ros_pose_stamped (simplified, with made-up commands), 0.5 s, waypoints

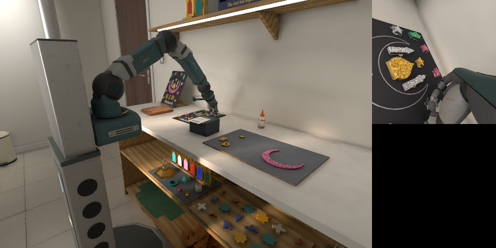R 740 60 12, 8 -21 -98, 93 36 0, 3, tips 18 33 107, 19 57 109, 6 44 65. Base. Camera -206 -765 379, 61 72 -32, 76 -65 -2
pose: {position: {x: 0.7399, y: 0.0603, z: 0.0121}, orientation: {x: 0.560, y: 0.821, z: -0.064, w: 0.091}}
gripper: {position: 0.0030}
thumb: {thumb_x: 0.0180, thumb_y: 0.0329, thumb_z: 0.1068}
index: {index_x: 0.0191, index_y: 0.0575, index_z: 0.1087}
middle: {middle_x: 0.0062, middle_y: 0.0443, middle_z: 0.0650}
base: {forward: 0.0000, left: 0.0000, turn_left: 0.000}

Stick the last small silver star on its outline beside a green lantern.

pose: {position: {x: 0.7399, y: 0.0601, z: 0.0051}, orientation: {x: 0.560, y: 0.821, z: -0.064, w: 0.092}}
gripper: {position: 0.0005}
thumb: {thumb_x: 0.0180, thumb_y: 0.0349, thumb_z: 0.1050}
index: {index_x: 0.0196, index_y: 0.0530, index_z: 0.1062}
middle: {middle_x: 0.0062, middle_y: 0.0444, middle_z: 0.0654}
base: {forward: 0.0000, left: 0.0000, turn_left: -0.001}
